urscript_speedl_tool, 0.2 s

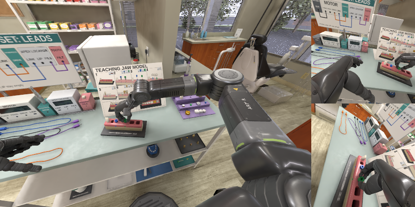R -154 432 356, 0 100 0, -96 1 28, 11, tips 15 35 123, 24 60 125, 6 61 125, -10 40 59, -21 40 53. L -370 341 145, 58 71 41, 58 0 -81, 96, tips 15 12 123, 21 -106 124, 4 -106 125, -13 -107 122, -28 -104 102. Base. Head -21 39. Camera 513, 1 66 75, 100 -2 0

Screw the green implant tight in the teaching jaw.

speedl(in_tool([0.000, 0.000, 0.000, 0.00, 0.01, 1.54]), a=5) # right
rq_move(255) # right
set_thumb([-0.001, -0.007, 0.005]) # right
set_index([0.001, 0.009, 0.004]) # right
set_middle([0.000, 0.000, 0.000]) # right
set_ring([0.000, 0.000, 0.000]) # right
set_little([-0.001, 0.003, -0.005]) # right
speedl(in_tool([0.000, -0.002, 0.000, 0.00, 0.00, 0.00]), a=5) # left
rq_move(0) # left
set_thumb([0.000, 0.000, 0.000]) # left
set_index([0.000, 0.000, 0.000]) # left
set_middle([0.000, 0.000, 0.000]) # left
set_ring([0.000, 0.000, 0.000]) # left
set_little([0.000, 0.000, 0.000]) # left
set_base([0.000, 0.000, 0.00])
set_head([0.00, 0.00])
